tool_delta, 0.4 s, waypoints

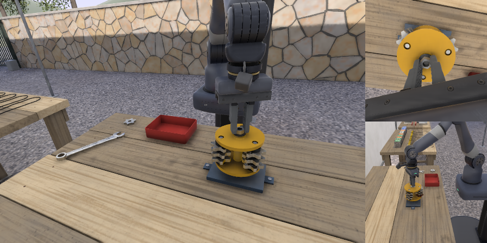R 119 245 427, 0 100 0, -100 0 -4, 18. Base. Camera 1210, -3 46 89, 100 7 0

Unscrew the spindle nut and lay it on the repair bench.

R500501501500500400490
